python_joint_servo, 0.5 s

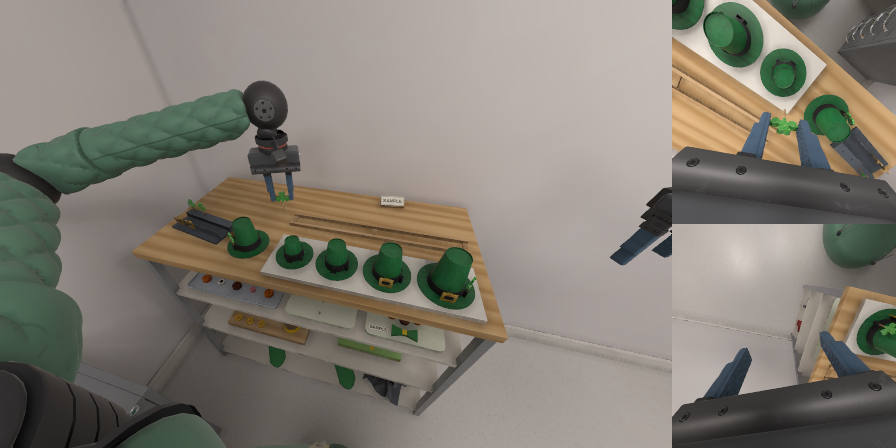R joints 92 82 -76 127 -80 103 -160, 551 -454 216, 0 0 -100, -42 91 0, 89. L joints 89 63 -74 128 100 -102 88, 587 278 205, -2 -1 -100, -39 92 0, 35. Torso joints 589. Base. Head 14 39. Camera 142 20 519, 74 19 -64, 25 -97 0
right.servo_j([1.610, 1.438, -1.328, 2.212, -1.398, 1.791, -2.784])
right.gripper.move(0.089)
left.servo_j([1.560, 1.102, -1.296, 2.226, 1.748, -1.777, 1.540])
left.gripper.move(0.035)
torso.move(0.589)
base.move(0.000, 0.000, 0.000)
head.move(0.249, 0.687)

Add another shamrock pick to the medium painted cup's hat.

right.servo_j([1.628, 1.439, -1.344, 2.213, -1.396, 1.790, -2.784])
left.servo_j([1.608, 0.870, -1.330, 2.265, 1.766, -1.750, 2.051])
left.gripper.move(0.031)
head.move(0.251, 0.688)
